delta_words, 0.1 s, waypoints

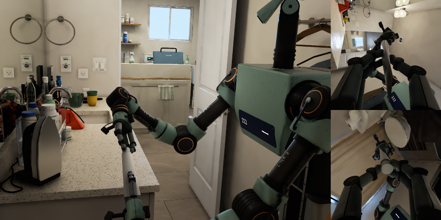R -116 369 1021, 22 56 -80, 39 70 60, 13, tips 0 -15 145, 12 16 146, -12 14 145. L -90 428 919, -20 -50 84, 6 -87 -50, 6, tips 0 12 145, 12 -10 146, -12 -10 146. Camera 551, 1 22 98, 100 -4 0

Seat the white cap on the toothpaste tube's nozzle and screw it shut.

R down 2 tipaway 9 cw 26 tipright 42 close 12t500530482i500473487m500477489 L left 1 up 1 away 2 tipaway 1 tipleft 1 close 6t500469481i500529483m500526486
